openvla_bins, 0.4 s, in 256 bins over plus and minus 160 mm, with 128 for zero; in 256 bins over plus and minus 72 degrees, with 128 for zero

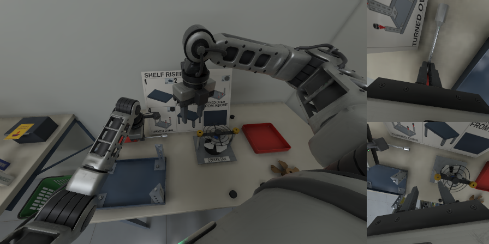R 30 -20 409, 0 70 72, 86 -37 36, 50. L -193 72 573, -6 57 82, 14 82 -56, 7. Base. Head -26 46. Camera 500, 0 -70 -72

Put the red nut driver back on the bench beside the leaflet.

128 128 128 128 128 128 116 127 137 140 128 128 128 0 128 128 128 128 128
